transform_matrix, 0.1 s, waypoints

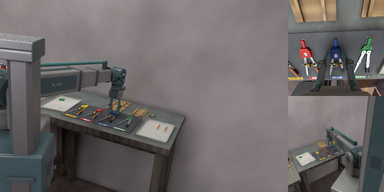R 572 -399 47, 0 0 -100, -43 -90 0, 33. Base. Camera -797 -334 607, 94 -16 -31, -12 -98 13
matrix: 0.904 -0.427 -0.003 0.572 -0.427 -0.904 0.003 -0.399 -0.004 -0.001 -1.000 0.047; gripper: 0.033
base: 0.000 0.000 0.000

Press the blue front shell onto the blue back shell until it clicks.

matrix: 0.904 -0.427 -0.003 0.571 -0.427 -0.904 0.001 -0.399 -0.003 0.000 -1.000 0.042; gripper: 0.023
